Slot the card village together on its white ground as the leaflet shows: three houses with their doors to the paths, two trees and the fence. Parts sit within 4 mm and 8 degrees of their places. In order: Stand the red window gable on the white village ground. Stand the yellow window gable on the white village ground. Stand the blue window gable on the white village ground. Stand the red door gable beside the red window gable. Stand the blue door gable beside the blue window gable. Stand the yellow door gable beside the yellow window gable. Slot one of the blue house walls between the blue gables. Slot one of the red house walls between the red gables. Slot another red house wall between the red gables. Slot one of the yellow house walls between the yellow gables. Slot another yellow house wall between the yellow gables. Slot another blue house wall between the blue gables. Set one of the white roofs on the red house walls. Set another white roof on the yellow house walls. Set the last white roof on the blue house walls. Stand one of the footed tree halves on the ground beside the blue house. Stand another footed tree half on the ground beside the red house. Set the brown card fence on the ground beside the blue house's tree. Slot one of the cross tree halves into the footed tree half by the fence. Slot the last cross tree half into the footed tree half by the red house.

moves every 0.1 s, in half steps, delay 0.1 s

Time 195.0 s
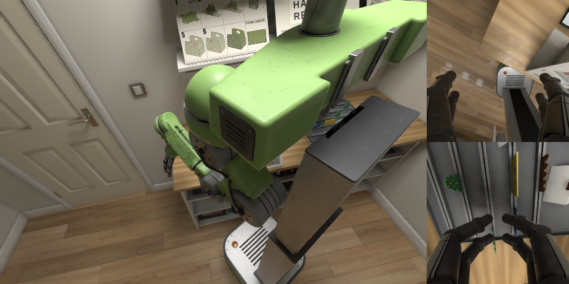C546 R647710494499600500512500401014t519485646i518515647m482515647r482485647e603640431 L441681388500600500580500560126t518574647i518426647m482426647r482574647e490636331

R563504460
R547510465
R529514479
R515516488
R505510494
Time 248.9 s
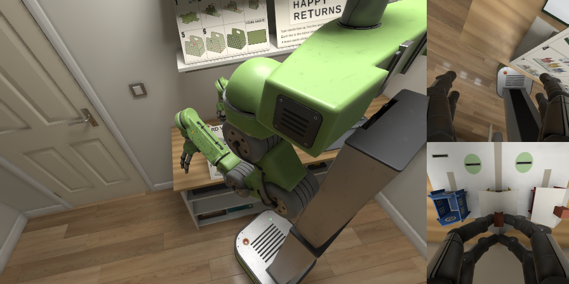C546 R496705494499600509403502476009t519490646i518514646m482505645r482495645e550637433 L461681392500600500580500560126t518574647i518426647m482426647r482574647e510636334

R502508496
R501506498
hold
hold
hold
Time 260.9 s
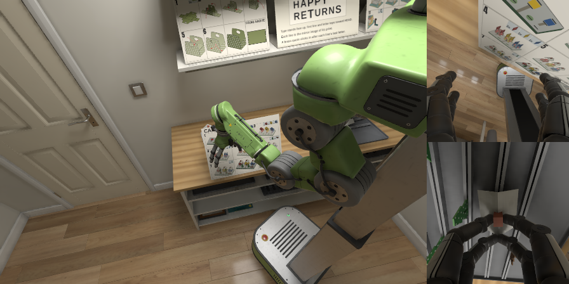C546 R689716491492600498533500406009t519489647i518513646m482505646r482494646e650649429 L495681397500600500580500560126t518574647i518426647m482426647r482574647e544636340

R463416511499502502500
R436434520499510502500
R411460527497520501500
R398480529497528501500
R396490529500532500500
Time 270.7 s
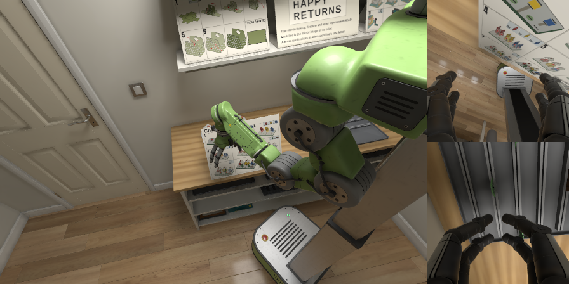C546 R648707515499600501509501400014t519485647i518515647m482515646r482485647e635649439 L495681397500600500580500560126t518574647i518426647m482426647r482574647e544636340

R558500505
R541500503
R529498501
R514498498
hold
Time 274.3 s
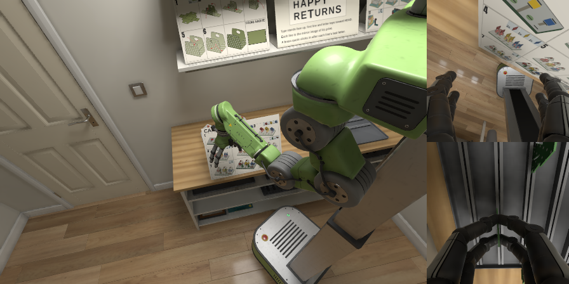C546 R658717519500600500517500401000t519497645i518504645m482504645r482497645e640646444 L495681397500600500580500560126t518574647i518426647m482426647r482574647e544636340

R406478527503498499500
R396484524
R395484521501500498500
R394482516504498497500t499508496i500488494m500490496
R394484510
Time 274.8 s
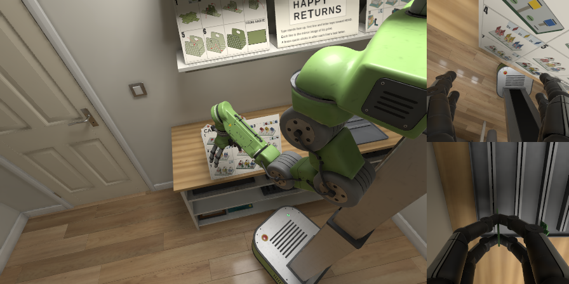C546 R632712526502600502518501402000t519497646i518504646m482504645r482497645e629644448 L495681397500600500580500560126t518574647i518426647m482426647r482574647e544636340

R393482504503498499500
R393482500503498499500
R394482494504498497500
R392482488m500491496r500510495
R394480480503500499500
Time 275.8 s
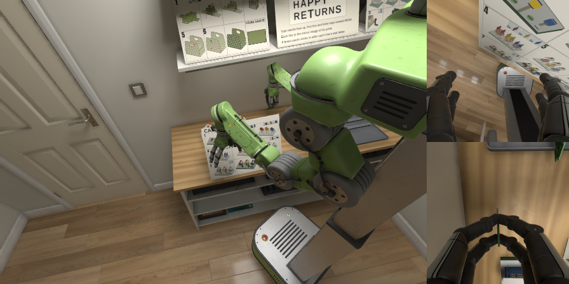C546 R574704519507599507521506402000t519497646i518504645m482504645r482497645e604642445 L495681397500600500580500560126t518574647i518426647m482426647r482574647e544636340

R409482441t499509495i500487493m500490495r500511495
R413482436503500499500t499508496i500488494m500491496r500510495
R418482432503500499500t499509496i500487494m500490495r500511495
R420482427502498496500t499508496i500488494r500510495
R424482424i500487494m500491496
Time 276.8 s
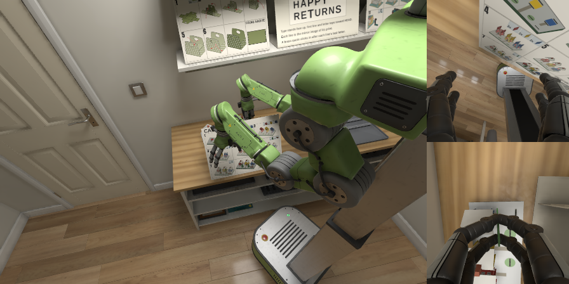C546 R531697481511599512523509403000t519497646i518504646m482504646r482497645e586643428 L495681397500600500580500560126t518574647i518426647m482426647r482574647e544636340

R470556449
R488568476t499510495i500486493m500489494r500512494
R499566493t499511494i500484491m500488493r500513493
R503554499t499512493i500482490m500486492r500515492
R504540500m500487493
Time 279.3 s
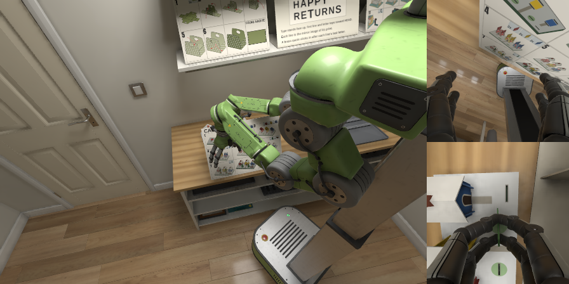C546 R518718472515598509525505403000t519497646i518505646m482504646r482497645e573637427 L494681397500600500580500560126t518574647i518426647m482426647r482574647e544636340

R495498493
R494498495
R494498495m500491496
R494500495t499509495i500487493m500492496r500509495
R495500493t499509496i500488494m500491496r500510495
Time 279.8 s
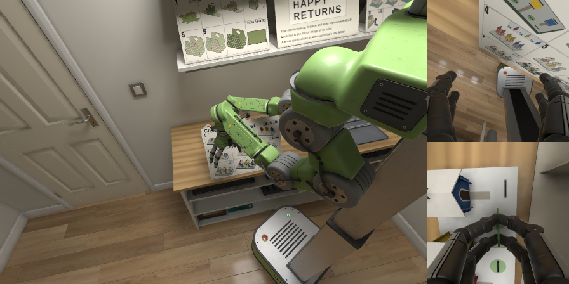C546 R516719471515598510525506403000t519497646i518505646m482504645r482497645e571635427 L494681397500600500580500560126t518574647i518426647m482426647r482574647e544636340

R494498495
R498498499496498504500
R501498507489498508500
R508502511485500513500i500487494
R512504513485500517500
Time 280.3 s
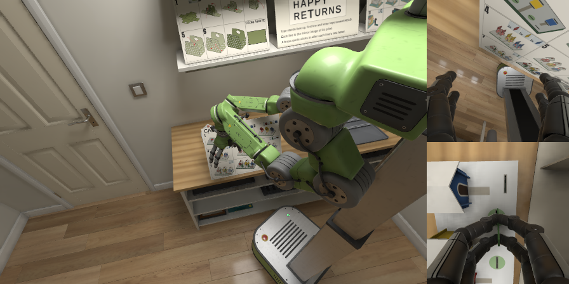C546 R514719471511599505526502403000t519497646i518505646m482504645r482497645e570633429 L494681397500600500580500560126t518574647i518426647m482426647r482574647e544636340

R511504505489500513500
Rt499509495m500492497r500509496
hold
Rm500492496
R503498499m500491496
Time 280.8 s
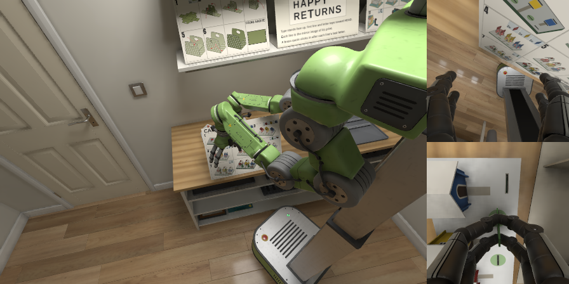C546 R515720472504600498525497403000t519498646i518504645m482504646r482497645e574636431 L495681397500600500580500560126t518574647i518426647m482426647r482574647e544636340

Rt499507496m500490495r500510494
R504500500
R504502500499500502500t499508496i500487494m500492496r500509496
R505504498i500488494m500491495r500510495
R505506498m500491496
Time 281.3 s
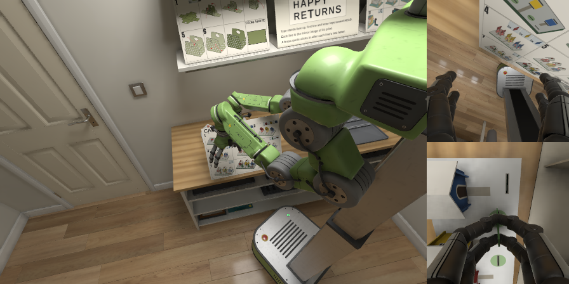C546 R515720472503600498525497403000t519497646i518504645m482504646r482497645e574636431 L495681397500600500580500560126t518574647i518426647m482426647r482574647e544636340

R503506499m500492497r500509496
Rt499510495i500486493m500490495r500512494
Rt499511494i500484492m500488494r500513493
R504504497t499512493i500482490m500486493r500516491
Rt499512494i500483491
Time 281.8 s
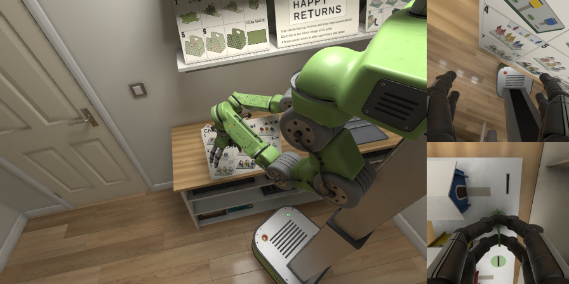C546 R515721472503600498525497403000t519497646i518504645m482505645r482497645e574635432 L495681397500600500580500560126t518574647i518426647m482426647r482574647e544636340

hold
R504496496r500515492
R504480496m500483491
R503458499
R503438499t499511494i500484492m500484492r500513493
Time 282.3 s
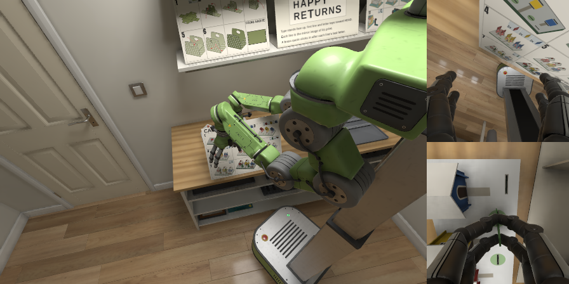C546 R516718472503600498525497403000t519497646i518504646m482505646r482497645e575637431 L494681397500600500580500560126t518574647i518426647m482426647r482574647e544636340

R504424500t499513493i500482490m500482490r500515491
R506410501
R522414513m500482491r500516492
R550434534
R573462550497500501500m500483491
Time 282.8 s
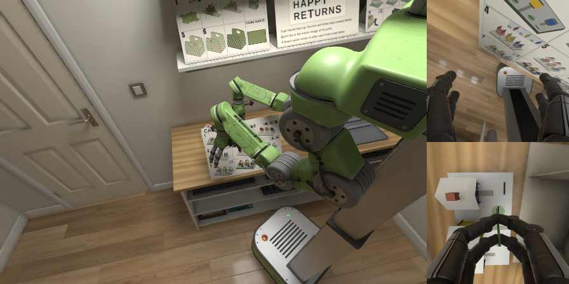C546 R519697474503600499526498403000t519497646i518504646m482505646r482497645e579638429 L494681397500600500580500560126t518574647i518426647m482426647r482574647e544636340

R586488556497502501500
R592504557499502502500r500516491
R591512555499502502500
R593514551t499511494i500484492m500485492r500514492
R592514548500502500500t499510495i500486493m500487493r500512493
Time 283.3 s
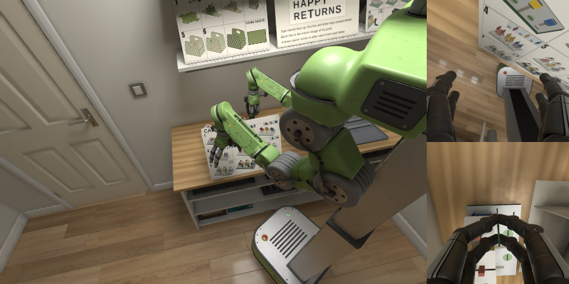C546 R542696489500600497524497403000t519497646i518504645m482504645r482497645e591642433 L495681397500600500580500560126t518574647i518426647m482426647r482574647e544636340

R594514545499502502500t499509496i500488495m500489495r500510495
R595514543499502502500i500488494
R597516539499502502500
R596516537501502503500t499508496
R598516536501502503500
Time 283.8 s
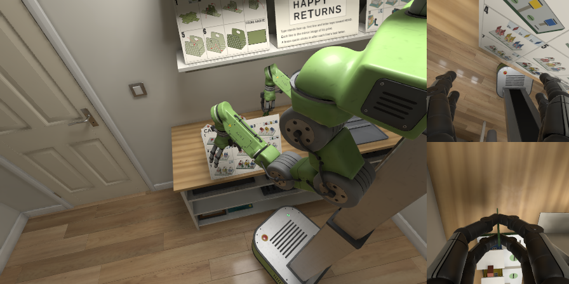C546 R567701502498600496522496403000t519497646i518505646m482504645r482497645e604646436 L495681397500600500580500560126t518574647i518426647m482426647r482574647e544636340

R597514533
R599514530500502500500
R601514526499504502500t499510495i500485493m500488494r500512494
R600514523t499509496i500487494m500489495r500511495
R601514522501502503500
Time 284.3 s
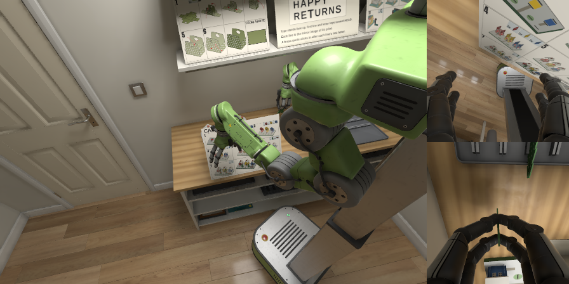C546 R594705510495600495520496402000t519497646i518504646m482504645r482497645e615647438 L495681397500600500580500560126t518574647i518426647m482426647r482574647e544636340

R602514520i500488494
R602514515499502502500
R601514513t499509495i500487493m500488494r500511494
R600514510500502500500
R603512509502502501500t499510494i500484492m500487492r500513492
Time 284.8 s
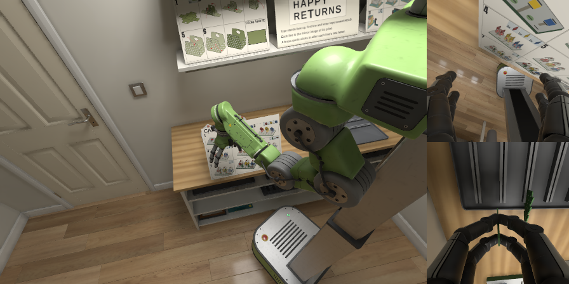C546 R622710515492600494519496402000t519497646i518505646m482504646r482497645e626647441 L495681397500600500580500560126t518574647i518426647m482426647r482574647e544636340

R600512505501502503500t499509495i500486494m500488494r500511494
R593512502499502502500i500488494m500489494
R585510500i500488494
R568512498t499508496
R550518498t499510495i500486493m500488493r500512493
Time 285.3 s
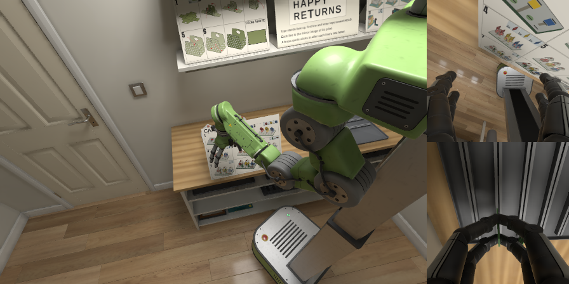C546 R647713517490599494518496402000t519497646i518504645m482504645r482497645e637644445 L495681397500600500580500560126t518574647i518426647m482426647r482574647e544636340

R530522497t499508496i500488494m500490495r500511495
R513520497
R502514496r500510495
Rm500489495
hold
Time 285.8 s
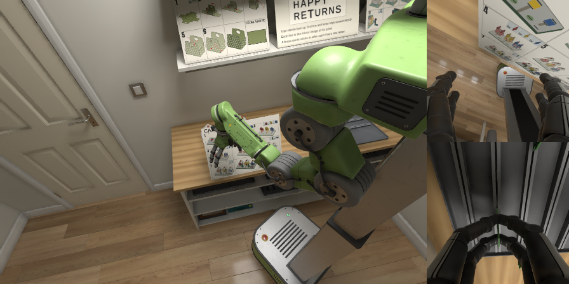C546 R653719517491599494518496402000t519497646i518504645m482504645r482497645e640643447 L495681397500600500580500560126t518574647i518426647m482426647r482574647e544636340

hold
hold
hold
R497498496
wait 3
R499500497
R499504497502502501500
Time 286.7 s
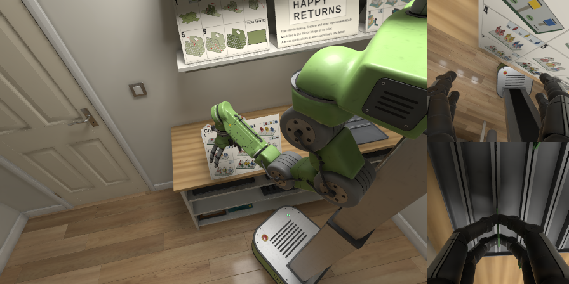C546 R652719517491599494518496402000t519497646i518504646m482504645r482497645e640644446 L495681397500600500580500560126t518574647i518426647m482426647r482574647e544636340

R499506497
R500506496500500500500
R499506497501500498500
R499504497502500496500
R499502497
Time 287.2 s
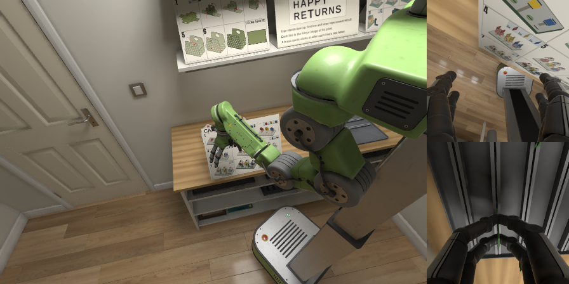C546 R652721517491599495517497401000t519496646i518504646m482504645r482497645e640644446 L495681397500600500580500560126t518574647i518426647m482426647r482574647e544636340

hold
hold
R497500496500500496500
R496504496502500492500
R495506497503500490500
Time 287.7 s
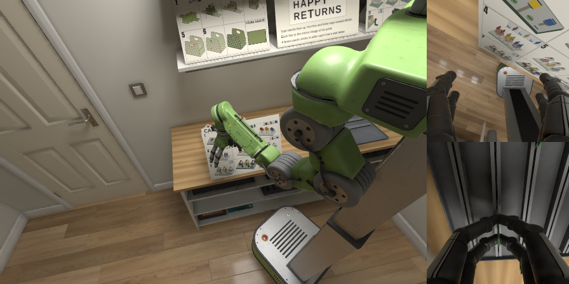C546 R652721517493600495517496401000t519497646i518504645m482504645r482497645e639645446 L495681397500600500580500560126t518574647i518426647m482426647r482574647e544636340

R495506497501500489500
R496508496501500489500
R496508496502500492500
R497506496
R499502497
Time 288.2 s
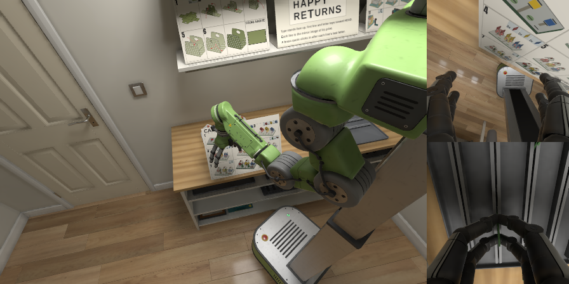C546 R651724516502600497516496401000t519497646i518504645m482504645r482497645e636646444 L495681397500600500580500560126t518574647i518426647m482426647r482574647e544636340

Rt499510496i500487494m500489494r500512494
Rt499511495i500485493m500486493r500513493
Rt499512494i500483491m500484492r500515492
Rt499512493i500482490m500484491r500516491
Rt499509495i500486493m500488494r500512494
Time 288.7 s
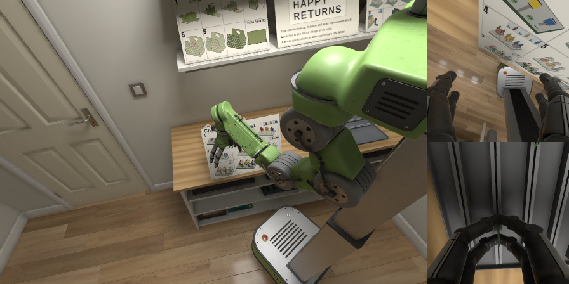C546 R651724517502600497516497401000t519497646i518504646m482504645r482497645e636646444 L495681397500600500580500560126t518574647i518426647m482426647r482574647e544636340

Rt500504498i500495498m500496498r500504498
Rt500500501i500501500m500501500r500499500
R500498496t500499500i500502500r500498500
Rt500498500i500502500m500502500r500498500
Rt500497500i500502500m500502500r500498500
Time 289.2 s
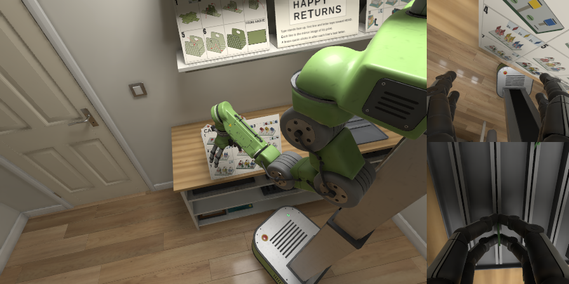C546 R651724516502600497516496401000t520496647i518506646m482505646r482496645e636647444 L495681397500600500580500560126t518574647i518426647m482426647r482574647e544636340

Rt499492500i500506500m500507500r500493500
Rt499488500i500511501m500512501r500488501
Rt499491500i500508501m500509501
Rt500497500i500504500m500504501r500495501
Rt500501500r500500501
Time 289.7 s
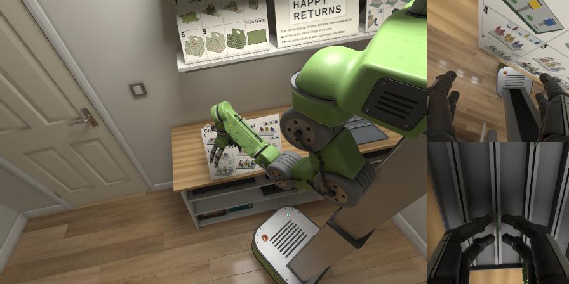C546 R651724516502600497516496401015t519484646i518515647m482515646r482485646e636647444 L495681397500600500580500560126t518574647i518426647m482426647r482574647e544636340

Ri500499500m500499500
R500496500
R501484498
R499468497
R499450497
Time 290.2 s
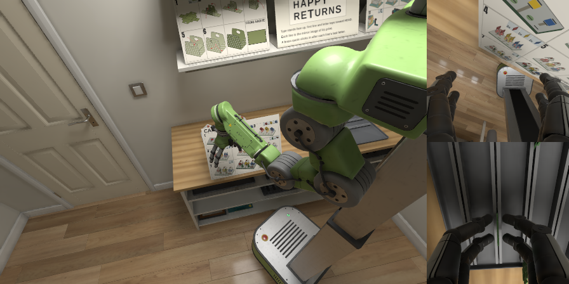C546 R651723516502600497516496401014t519485646i518515647m482515647r482485647e636647444 L495681397500600500580500560126t518574647i518426647m482426647r482574647e544636340

R496442496501500498500
R475452487503500490500
R452472480503500481500
R443490476505500473500
R440500472505498467500
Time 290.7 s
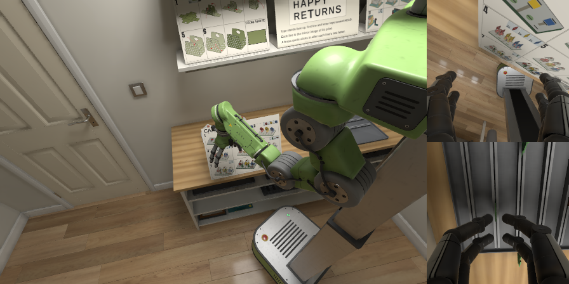C546 R646711515510600499516498401013t519485646i518515647m482515647r482485647e632648438 L495681397500600500580500560126t518574647i518426647m482426647r482574647e544636340

R442508469506498465500
R444508470507500468500
R445510468507500468500
R448510465506500465500
R449508463506500465500
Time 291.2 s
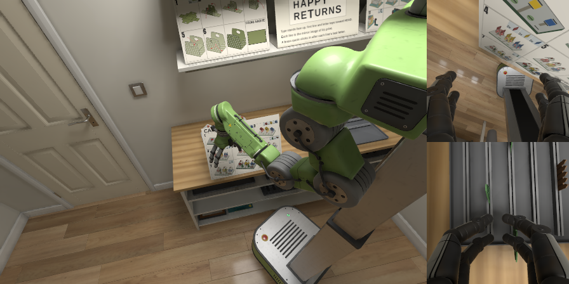C546 R631713507539592506516499401013t519485646i518515647m482515647r482485647e621654428 L495681397500600500580500560126t518574647i518426647m482426647r482574647e544636340

R451508464507498468500
R457508465505498471500
R462508468505500476500
R469506473504500479500
R475506474504500484500
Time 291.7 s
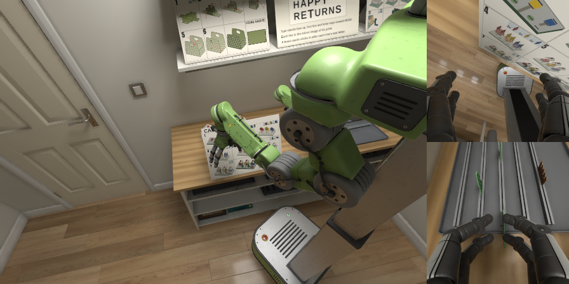C546 R620715499564576511517500401013t519485646i518515647m482515647r482485647e613655423 L495681397500600500580500560126t518574647i518426647m482426647r482574647e544636340

R481504479503500490500
R486502484
R492500489
hold
hold
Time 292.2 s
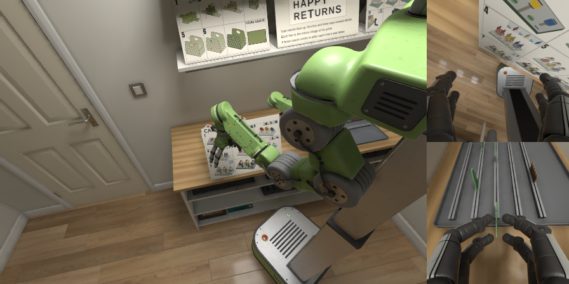C546 R615716494570570513517501401013t519485646i518515647m482515647r482485647e610656421 L495681397500600500580500560126t518574647i518426647m482426647r482574647e544636340

hold
hold
hold
R500500500
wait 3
R506508501
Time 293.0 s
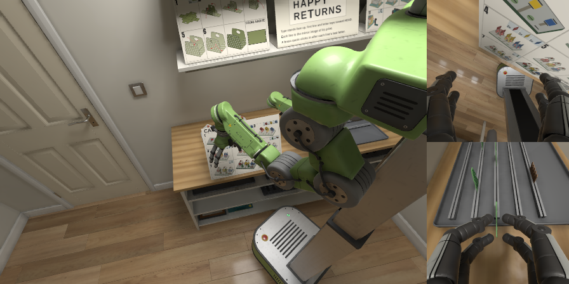C546 R615716494570570512517500401013t519485646i518515647m482515647r482485647e610655422 L495681397500600500580500560126t518574647i518426647m482426647r482574647e544636340

R513520502
R516530504
R521536504
R522532504500500500500
R519526503
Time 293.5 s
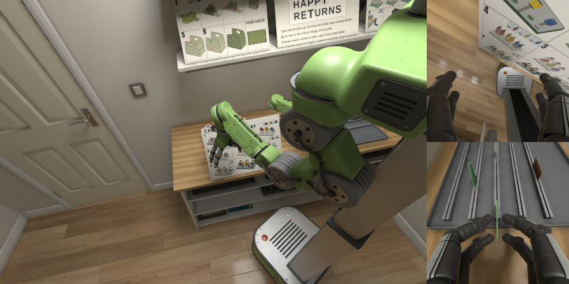C546 R618722495570570512517500401013t519485646i518515647m482515647r482485647e611656423 L495681397500600500580500560126t518574647i518426647m482426647r482574647e544636340

R514518503
R512512499
R505506498
hold
R501498498
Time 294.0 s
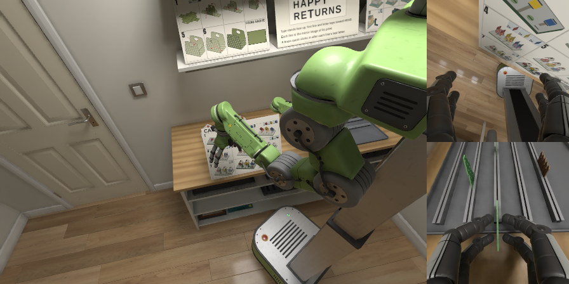C546 R621727496570570512517500401013t519485646i518515647m482515647r482485647e611656424 L495681397500600500580500560126t518574647i518426647m482426647r482574647e544636340

Rt500502500i500497500m500497500r500503500
Rt500505500i500495500m500495500r500505500
Ri500495500m500495500r500505500
Rt500505500i500495500m500495500r500506500
Rt500505500i500495500m500495500r500506500
Rt500505500i500495500m500495500r500506500
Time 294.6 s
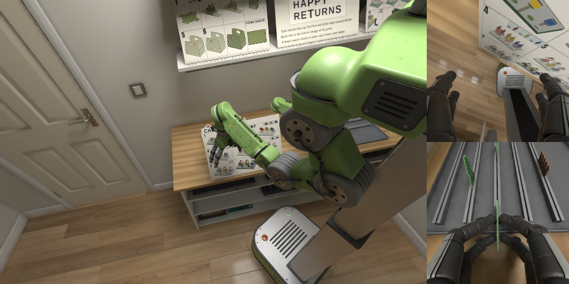C546 R621727496570570512517500401003t519490646i518509647m482510647r482490647e611656424 L495681397500600500580500560126t518574647i518426647m482426647r482574647e544636340

Rt500502499i500496498m500497498r500504498
Rt500506496i500489494m500489494r500511494
Rt500511493i500482490m500482490r500517490
Rt500513493i500481490m500481490r500519490
hold
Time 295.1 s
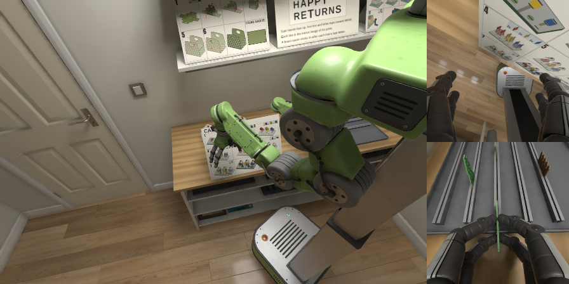C546 R621727496570570512517500401000t519493646i518506646m482507646r482494646e611656424 L495681397500600500580500560126t518574647i518426647m482426647r482574647e544636340

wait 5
R501486498
R501470498
R504458497500500504500
R506456496499500511500
R509464496496502521500
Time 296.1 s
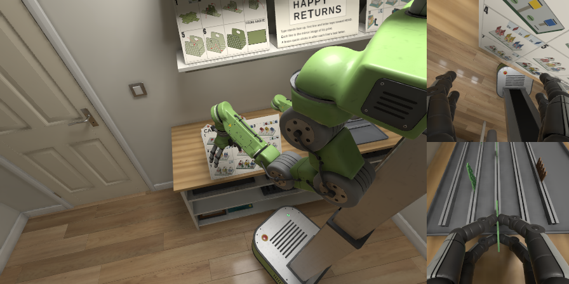C546 R621722496569571512517500402000t519493645i518506646m482507646r482494646e613657422 L495681397500600500580500560126t518574647i518426647m482426647r482574647e544636340

R512474495494502530500
R514478494494500535500
R516482495494500535500
R519484494493500537500
R522486491493500537500
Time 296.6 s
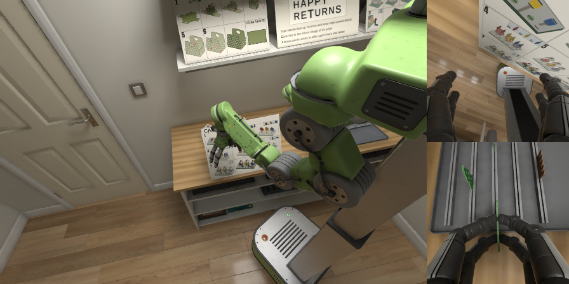C546 R624715495547588508517501401000t519493645i518506646m482507646r482494646e619657416 L495681397500600500580500560126t518574647i518426647m482426647r482574647e544636340

R523490489493500537500
R523492489494500535500
R523494489494500535500
R523494489493500537500
R523496489495502538500
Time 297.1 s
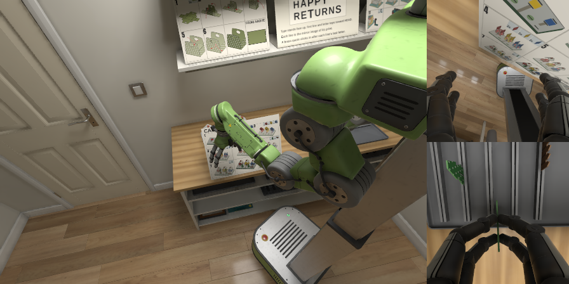C546 R629713492514599503517500401000t519493645i518506646m482507646r482494646e625657414 L495681397500600500580500560126t518574647i518426647m482426647r482574647e544636340

R523498489495502538500
R523498489493500537500
R525498490493500537500
R525500490494500535500
R523502489494500535500
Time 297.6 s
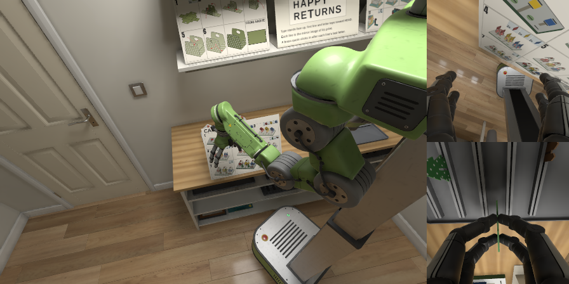C546 R634713490479598496516500401000t519493645i518506646m482507646r482494646e631656417 L495681397500600500580500560126t518574647i518426647m482426647r482574647e544636340

R523502489495500538500
R523502489495500538500
R521504488494500535500
R521504490494500535500
R519504489495500533500
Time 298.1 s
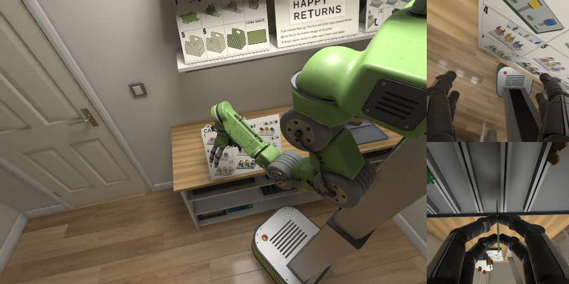C546 R639713487448585491517500401000t519493645i518506646m482507646r482494646e640654423 L495681397500600500580500560126t518574647i518426647m482426647r482574647e544636340

R518504491495500527500
R513504491496500522500
R511504492498500517500
R508508493499500511500
R505510494
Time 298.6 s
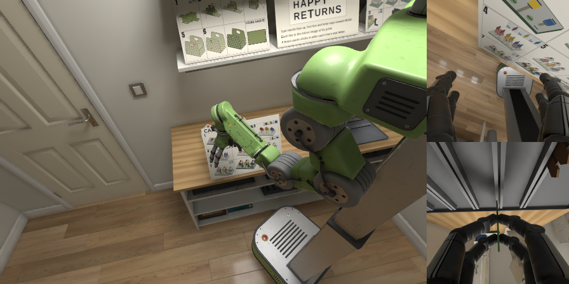C546 R643714485428569488517500401000t519493645i518506646m482507646r482494646e649650430 L495681397500600500580500560126t518574647i518426647m482426647r482574647e544636340

R504506496
hold
hold
hold
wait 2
R498498495
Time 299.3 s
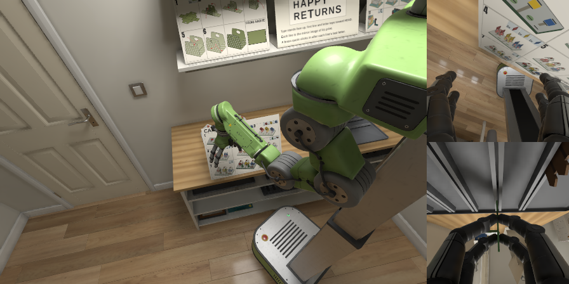C546 R644716485427567488517500401000t519493645i518506646m482507646r482494646e650649431 L495681397500600500580500560126t518574647i518426647m482426647r482574647e544636340

hold
hold
hold
R501502498
R500506500497500501500
R499506497
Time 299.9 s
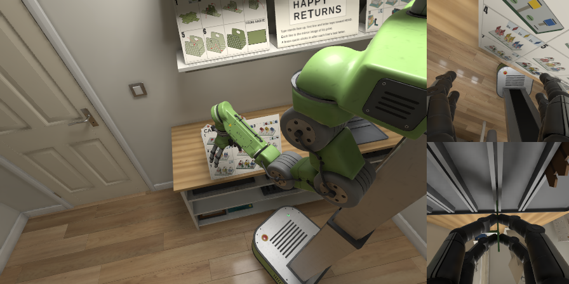C546 R644717485427567487517500401000t519493645i518506646m482507646r482494646e650650431 L495681397500600500580500560126t518574647i518426647m482426647r482574647e544636340

R499506497
R499506497501500498500
R499506497
R498504495501500498500
hold
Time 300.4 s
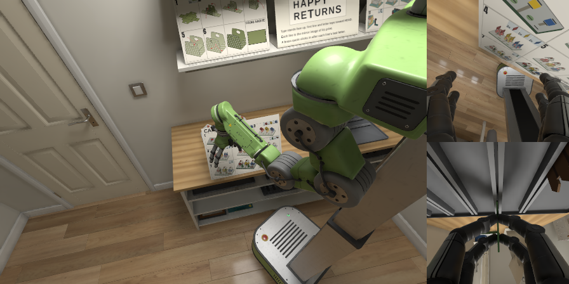C546 R644718485427567487517499401000t519494645i518506646m482507646r482494646e651649432 L495681397500600500580500560126t518574647i518426647m482426647r482574647e544636340

hold
hold
R499500497
R500496496
R500496496499500502500
